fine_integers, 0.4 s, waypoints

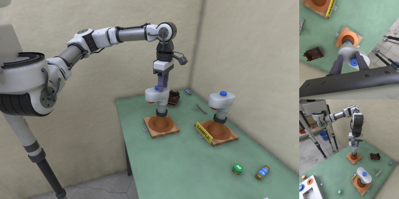R 697 54 241, 0 0 -100, -80 -60 0, 39. Base. Camera 398 -451 519, 36 78 -51, 91 -41 2
69692,5424,24069,28128,-13959,91,3935,0,0,0

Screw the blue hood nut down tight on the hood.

67553,6293,24046,28111,-13906,-117,0,-38,26,14
